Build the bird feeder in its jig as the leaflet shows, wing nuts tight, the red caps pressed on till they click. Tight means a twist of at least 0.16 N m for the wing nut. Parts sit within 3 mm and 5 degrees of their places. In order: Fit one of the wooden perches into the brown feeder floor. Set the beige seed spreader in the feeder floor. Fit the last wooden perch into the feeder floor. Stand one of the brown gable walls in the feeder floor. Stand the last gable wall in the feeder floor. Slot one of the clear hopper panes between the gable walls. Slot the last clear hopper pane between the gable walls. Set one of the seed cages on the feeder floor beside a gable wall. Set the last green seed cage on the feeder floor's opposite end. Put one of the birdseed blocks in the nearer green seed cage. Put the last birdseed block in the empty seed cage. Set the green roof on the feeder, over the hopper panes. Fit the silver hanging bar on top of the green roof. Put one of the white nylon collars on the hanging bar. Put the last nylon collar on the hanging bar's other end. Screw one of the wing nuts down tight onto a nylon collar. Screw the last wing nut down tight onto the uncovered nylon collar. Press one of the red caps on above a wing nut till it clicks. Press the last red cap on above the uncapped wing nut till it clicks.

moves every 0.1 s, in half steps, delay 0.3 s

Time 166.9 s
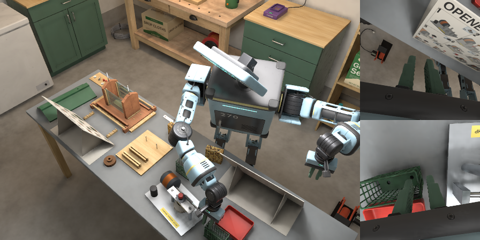C545 R520839417484597481422500562024e491765491 L634779444499600501408499539017e696742485

R500500500500500500476
hold
hold
hold
hold
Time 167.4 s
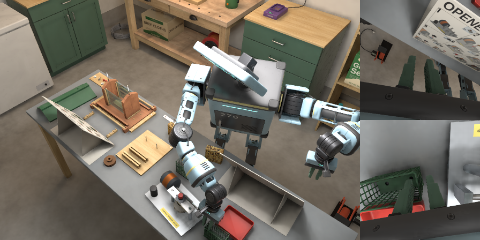C545 R520840417484597480422500562008e491765491 L634779444499600501408499539017e696742485

hold
R500478500
R500452500
R500422500
R500406502
R492396504500496500500
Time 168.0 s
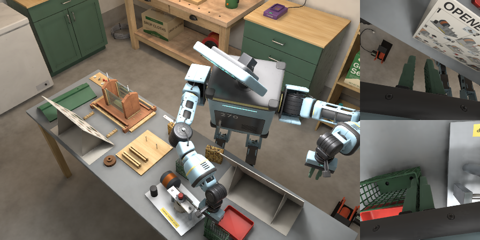C545 R520837417484597480422500562002e490762491 L634779444499600501408499539017e696742485

R484398510500488500500
R468412520500478500500e450442523
R454430527500468500500
R448446533500464500500
R446456533500464500500
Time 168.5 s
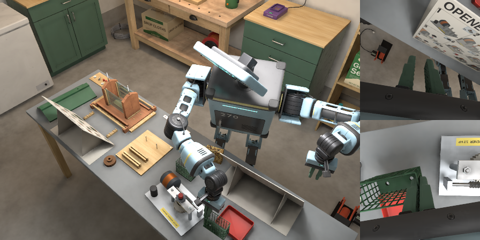C545 R518811418485597479418500557002e482747495 L634779444499600501408499539017e696742485

R446460533500464500500
R448460533500462500500
R448462535502462500500
R448462533502464500500
R446460533500464500500
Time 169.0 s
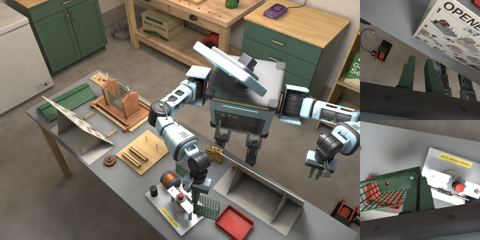C545 R503798428493597475403500526002e463740507 L634779444499600501408499539017e696742485

R448460535500464500500
R446460535500462500500
R446462535500462500500
R446462535500464500500
R448462535500464500500e472490544
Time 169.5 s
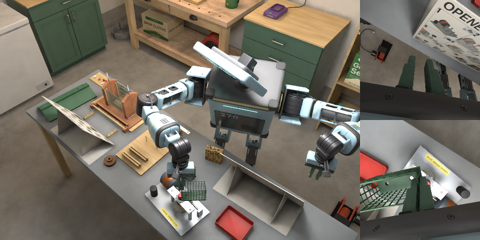C545 R489787437502597475400500491002e449739520 L634779444499600501408499539017e696742485

R448460535500462500500e474492544
R448460535500462500500
R448464535502464500500
R446462535502464500500
R446460535500462500500
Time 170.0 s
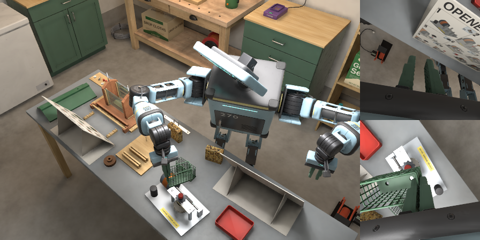C545 R474776447511597477410500456002e441738532 L634779444499600501408499539017e696742485

R446460537500462500500
R446460537500464500500
R448462535500462500500
R448462535500462500500
R446464537502464502500
